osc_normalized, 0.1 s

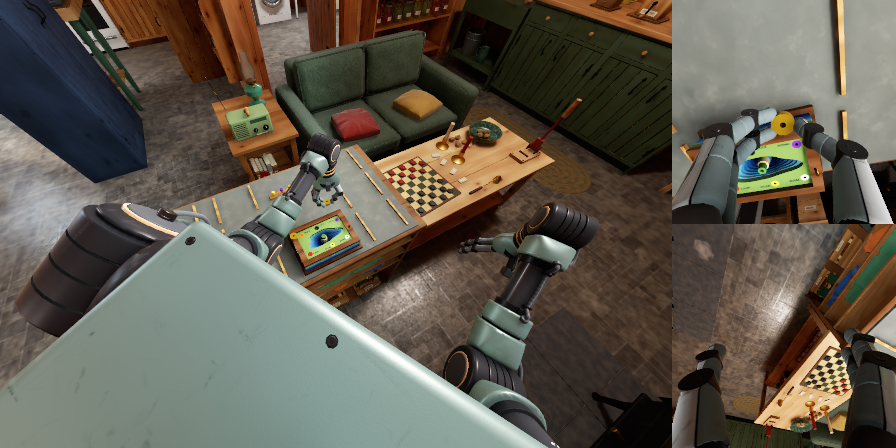R 544 -196 176, 15 0 -99, 0 100 0, 126, tips 0 -75 146, 12 74 147, -12 74 147. L 521 332 106, 0 0 -100, 68 -73 0, 17, tips 0 18 145, 12 -16 146, -12 -15 146. Base. Head 32 58. Camera 112 37 757, 45 28 -85, 53 -85 0

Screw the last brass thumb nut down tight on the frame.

[0.000, 0.000, 0.000, 0.000, 0.000, 0.000, -1.00, 0.000, 0.000, 0.000, 0.000, 0.000, 0.000, 0.000, 0.000, 0.000, -0.037, -0.132, 0.004, -0.002, 0.003, 0.170, 0.97, 0.000, 0.000, 0.000, 0.000, 0.000, 0.000, 0.000, 0.000, 0.000, 0.000, 0.000, 0.000, 0.000, 0.000]
